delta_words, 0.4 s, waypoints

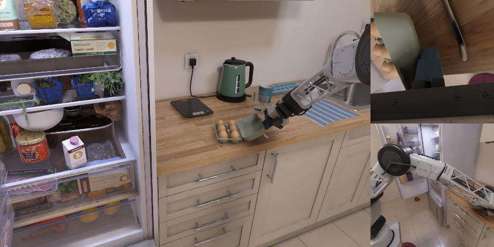R 366 588 1115, -56 79 24, 82 58 1, 0. Camera 1549, 1 46 89, 100 -3 0

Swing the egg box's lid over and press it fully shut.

R left 24 up 43 tipaway 1 cw 1 tipright 4 open 1
